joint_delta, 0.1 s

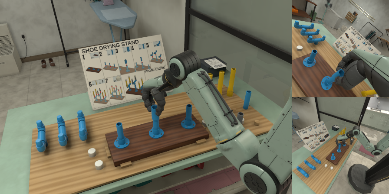R joints -10 4 127 -4 -91 3, 555 93 162, 5 -1 -100, 99 10 5, 18, tips 19 37 148, 30 72 149, 8 75 150, -13 52 67. Torso joints 719. Base. Camera -80 436 695, 75 -37 -55, -47 -88 -6

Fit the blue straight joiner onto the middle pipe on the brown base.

R500491491500519501485t502526491i498489496m499486494r500499500 B500500500
